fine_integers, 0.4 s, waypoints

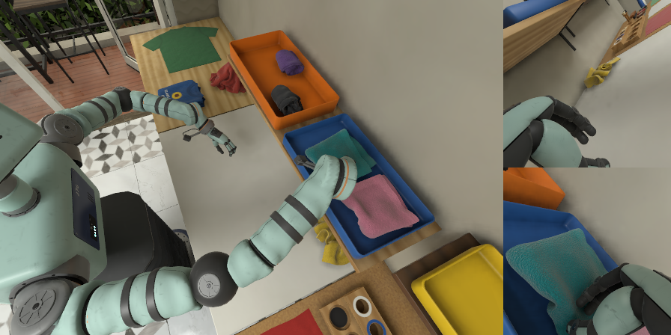R 734 -170 1140, 6 11 -99, 96 26 9, 16, tips 13 25 105, 18 54 106, 4 54 105. L 529 172 901, 13 -24 -96, -69 68 -26, 29, tips 12 -19 104, 18 -60 106, 3 -60 105. Base. Camera 405 -358 1696, 21 46 -86, 92 -39 1
73406,-17027,114034,-18878,-24814,-2029,1628,1312,2518,10469,1794,5385,10561,353,5427,10475,52866,17187,90145,-11737,28519,-4295,2879,1224,-1874,10446,1759,-6024,10566,300,-6001,10532,0,0,0

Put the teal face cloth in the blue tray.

73296,-16932,115543,-18163,-25605,-1590,2281,1306,2146,10469,1709,5756,10560,352,5794,10568,52888,17165,90141,-11735,28518,-4291,2870,1237,-1911,10449,1756,-6031,10564,302,-6009,10528,3,4,2
